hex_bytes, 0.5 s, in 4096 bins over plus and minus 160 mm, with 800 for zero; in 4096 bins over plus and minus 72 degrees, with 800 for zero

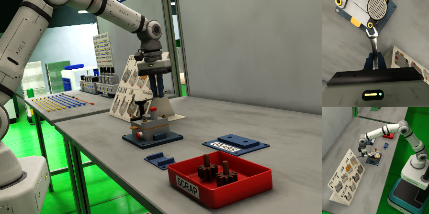R -33 176 1305, 0 100 0, -91 0 42, 13. Camera 301, -2 17 99, 99 13 0

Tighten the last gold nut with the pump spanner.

8078129BE8007FC7F4FFF
